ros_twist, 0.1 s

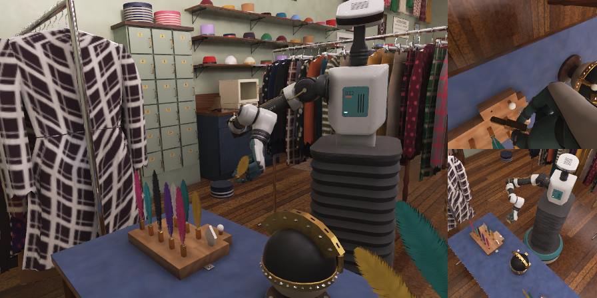R 395 -336 189, 52 -67 -53, 28 72 -64, 1, tips 15 36 124, 16 59 125, 7 45 65, -10 42 58, -22 41 52. Base. Camera 1302 96 506, -86 -46 -21, -46 89 -5

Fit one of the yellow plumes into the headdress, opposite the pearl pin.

twist: {linear: {x: -0.006, y: 0.010, z: 0.007}, angular: {x: 0.00, y: 0.00, z: 0.00}}
gripper: {position: 0.000}
thumb: {thumb_x: 0.000, thumb_y: 0.000, thumb_z: 0.000}
index: {index_x: 0.000, index_y: 0.000, index_z: 0.000}
middle: {middle_x: 0.000, middle_y: 0.000, middle_z: 0.000}
ring: {ring_x: 0.000, ring_y: 0.000, ring_z: 0.000}
little: {little_x: 0.000, little_y: 0.000, little_z: 0.000}
cmd_vel: {linear: {x: 0.000, y: 0.000}, angular: {z: 0.00}}
